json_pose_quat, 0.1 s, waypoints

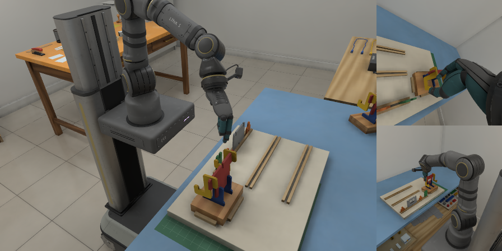R 467 -146 178, 0 -5 -100, 66 -75 4, 16, tips 12 20 105, 13 59 105, 5 37 62. Base. Camera 707 -646 586, -47 68 -56, 84 54 -5
{"arm": {"position": [0.467, -0.146, 0.178], "rotation": [0.023, 0.937, 0.350, -0.007], "gripper": 0.016, "thumb": [0.012, 0.020, 0.105], "index": [0.013, 0.059, 0.105], "middle": [0.005, 0.037, 0.062]}, "base": [0.000, 0.000, 0.000]}

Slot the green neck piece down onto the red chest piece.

{"arm": {"position": [0.458, -0.137, 0.168], "rotation": [0.013, 0.874, 0.486, -0.003], "thumb": [0.013, 0.020, 0.105], "index": [0.012, 0.059, 0.105]}, "base": [0.000, -0.001, -0.001]}
